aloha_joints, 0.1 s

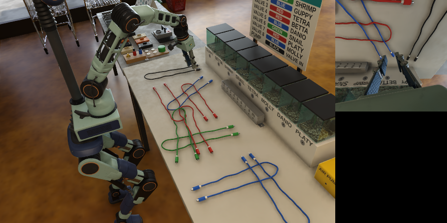R joints 25 32 51 99 -32 49 18, 573 132 135, 24 9 -97, -33 94 0, 30. Torso joints 270. Base. Camera 72 -1158 929, 19 75 -63, 94 -33 -10
[0.433, 0.554, 0.884, 1.721, -0.557, 0.852, 0.314, 0.22, 0.270, 0.000, 0.000, 0.000]

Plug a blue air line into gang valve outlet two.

[0.457, 0.685, 0.860, 1.647, -0.651, 0.768, 0.231, 0.22, 0.270, 0.000, 0.000, 0.000]
